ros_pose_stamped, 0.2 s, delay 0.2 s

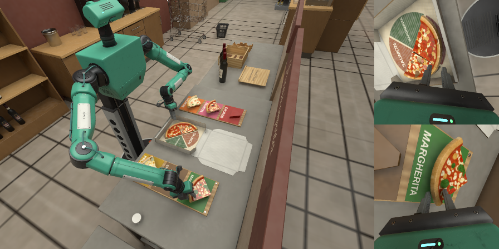R 718 -400 50, 36 21 -91, 79 45 41, 32. L 363 72 77, 26 -18 -95, -82 47 -32, 25. Base. Camera 916 -741 984, -34 62 -71, 90 43 -5
right_pose: {position: {x: 0.7176, y: -0.3998, z: 0.0504}, orientation: {x: 0.493, y: 0.844, z: 0.184, w: 0.106}}
right_gripper: {position: 0.0321}
left_pose: {position: {x: 0.3631, y: 0.0723, z: 0.0772}, orientation: {x: -0.492, y: 0.855, z: -0.145, w: 0.069}}
left_gripper: {position: 0.0251}
base: {forward: 0.0000, left: 0.0000, turn_left: 0.000}

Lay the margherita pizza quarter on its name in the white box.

right_pose: {position: {x: 0.7176, y: -0.3984, z: 0.0509}, orientation: {x: 0.493, y: 0.844, z: 0.184, w: 0.105}}
right_gripper: {position: 0.0261}
left_pose: {position: {x: 0.3820, y: 0.1827, z: 0.1046}, orientation: {x: -0.571, y: 0.802, z: -0.144, w: 0.102}}
left_gripper: {position: 0.0321}
base: {forward: -0.0001, left: 0.0000, turn_left: 0.000}
